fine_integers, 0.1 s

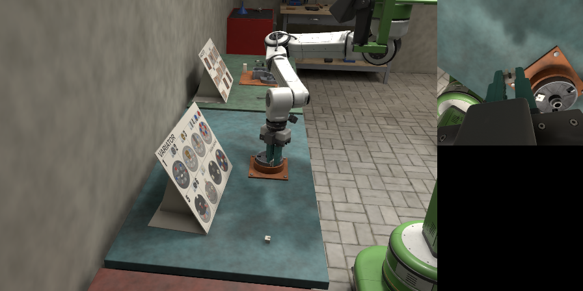R 672 221 119, 0 0 -100, 86 -50 0, 17. Base. Camera 689 1459 799, 13 -88 -46, -99 -15 1
67168,22104,11857,-27215,-15611,-36,1709,0,0,0

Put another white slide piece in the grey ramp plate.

69505,16372,11823,-29814,-9863,24,9,6,-4,3
